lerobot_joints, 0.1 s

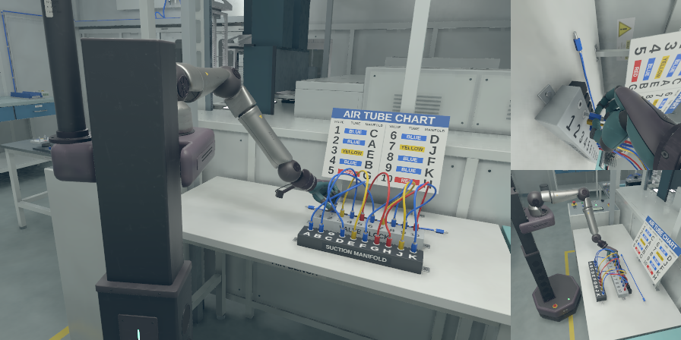R joints 14 91 -38 84 21 -30 -19, 441 -471 61, -24 -68 -69, 94 -35 1, 1, tips 15 35 107, 18 58 109, 7 45 63, -10 43 56, -22 42 51. Torso joints 882. Base. Camera -751 -289 554, 95 8 -29, 9 -100 2
{"j1.pos": 14.1, "j2.pos": 91.2, "j3.pos": -37.8, "j4.pos": 83.6, "j5.pos": 21.1, "j6.pos": -29.6, "j7.pos": -18.6, "grip.pos": 1, "thumb_x.pos": 14.6, "thumb_y.pos": 35.1, "thumb_z.pos": 106.8, "index_x.pos": 18.2, "index_y.pos": 57.6, "index_z.pos": 108.6, "middle_x.pos": 6.8, "middle_y.pos": 44.6, "middle_z.pos": 62.9, "ring_x.pos": -9.9, "ring_y.pos": 43.2, "ring_z.pos": 55.6, "little_x.pos": -21.9, "little_y.pos": 41.6, "little_z.pos": 51.1, "t1.pos": 882.0, "forward.pos": 0.0, "left.pos": 0.0, "turn_left.pos": 0.0}

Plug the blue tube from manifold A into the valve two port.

{"j1.pos": 11.6, "j2.pos": 93.2, "j3.pos": -39.4, "j4.pos": 83.3, "j5.pos": 24.9, "j6.pos": -28.7, "j7.pos": -20.1, "grip.pos": 0, "thumb_x.pos": 20.7, "thumb_y.pos": 56.7, "thumb_z.pos": 92.1, "index_x.pos": 24.3, "index_y.pos": 35.3, "index_z.pos": 89.4, "middle_x.pos": 6.8, "middle_y.pos": 44.6, "middle_z.pos": 62.8, "ring_x.pos": -10.0, "ring_y.pos": 43.4, "ring_z.pos": 55.2, "little_x.pos": -21.5, "little_y.pos": 41.6, "little_z.pos": 51.2, "t1.pos": 881.7, "forward.pos": 0.0, "left.pos": 0.1, "turn_left.pos": 0.0}
